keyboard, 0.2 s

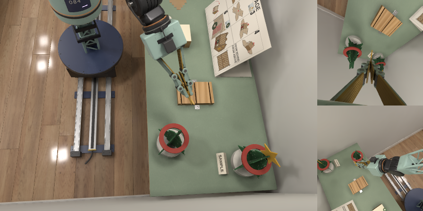R 163 773 340, 48 66 -58, 86 -21 47, 3. Base. Camera 1042, 8 94 34, 100 -8 0

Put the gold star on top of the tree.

> a8 r22 s31 k1 q4 j1 x3
